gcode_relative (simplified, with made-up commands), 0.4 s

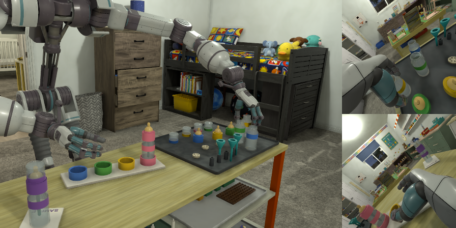R 557 -131 99, 64 73 -25, 75 -66 0, 73, tips 21 11 154, 30 104 155, 6 105 154. L 718 609 75, 0 0 -100, -100 4 0, 68, tips 21 -14 153, 30 -102 155, 5 -102 154. Base. Camera 1442 -705 509, -66 70 -27, 72 69 4

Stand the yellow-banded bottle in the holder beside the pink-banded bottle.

T1 G91 G1 X0.0 Y0.0 Z0.0 A0.0 B0.0 C0.0 S73.1
T2 G91 G1 X0.0 Y0.0 Z0.0 A0.0 B0.0 C0.0 S55.7
T2 M100 (thumb) 0.1 -6.1 0.0
T2 M100 (index) 0.0 7.0 0.0
T2 M100 (middle) 0.0 7.0 0.0
